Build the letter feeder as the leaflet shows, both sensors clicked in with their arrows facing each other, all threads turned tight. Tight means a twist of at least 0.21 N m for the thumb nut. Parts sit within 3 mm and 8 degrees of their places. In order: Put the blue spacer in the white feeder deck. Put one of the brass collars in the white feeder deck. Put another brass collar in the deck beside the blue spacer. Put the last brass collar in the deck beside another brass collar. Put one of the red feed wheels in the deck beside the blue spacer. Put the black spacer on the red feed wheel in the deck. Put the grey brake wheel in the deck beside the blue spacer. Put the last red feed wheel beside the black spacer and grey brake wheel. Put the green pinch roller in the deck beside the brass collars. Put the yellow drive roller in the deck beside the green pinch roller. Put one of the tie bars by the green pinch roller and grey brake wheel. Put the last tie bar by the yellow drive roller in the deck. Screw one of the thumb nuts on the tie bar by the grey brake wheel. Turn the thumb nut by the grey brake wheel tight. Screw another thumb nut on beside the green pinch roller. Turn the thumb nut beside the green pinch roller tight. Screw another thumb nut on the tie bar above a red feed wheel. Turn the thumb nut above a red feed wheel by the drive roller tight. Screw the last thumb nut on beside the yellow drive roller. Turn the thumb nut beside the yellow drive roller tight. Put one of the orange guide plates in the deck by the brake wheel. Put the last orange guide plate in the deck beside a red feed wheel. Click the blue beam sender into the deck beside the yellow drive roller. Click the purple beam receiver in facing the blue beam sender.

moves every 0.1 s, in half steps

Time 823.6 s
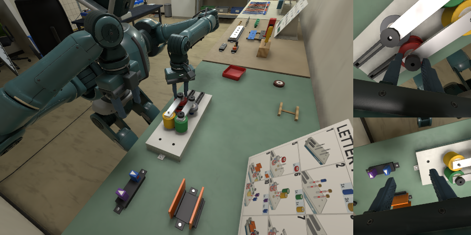C545 R462583341500600501544500590061e408560300 L501611391500600501406500466034e536555457

L500498500498378499500
L500498500497380501500
L500500500499380502500
L500500500499378502500
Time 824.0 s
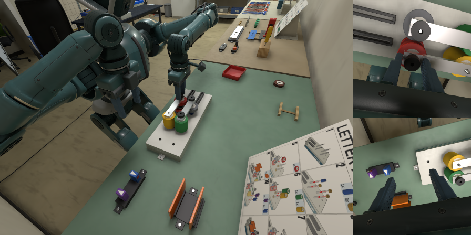C545 R462583341500600501544500590061e408560300 L501611391500600500466500406034e534550458

L500500500500376500500e487466502
L500500500500378500500
L500500500500378500500
L500500500499388502500
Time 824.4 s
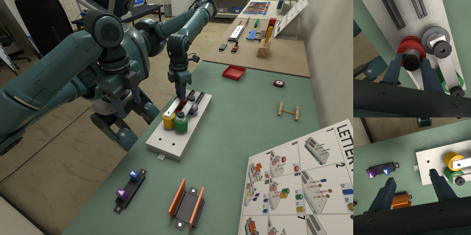C545 R462583341500600501544500590061e408560300 L501611391500600500551500414034e532544458

L498500499499426502500
hold
L500500500
hold
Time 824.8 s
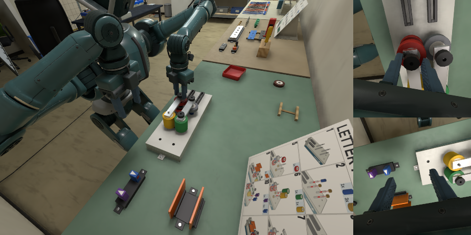C545 R462583341500600501544500590061e408560300 L501611391500600500569500427034e531541458

L500500500500500500486
L500500500
hold
hold
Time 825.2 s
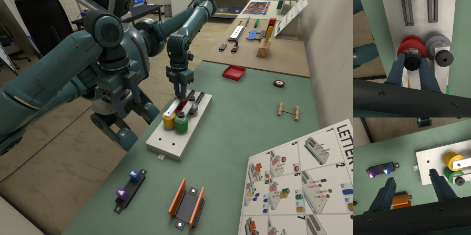C545 R462583341500600501544500590061e408560300 L500611391500600500569500427026e531542458

L503500499500508500500
L501500498500550500494
L501500498500594500500
L501500498500618500500
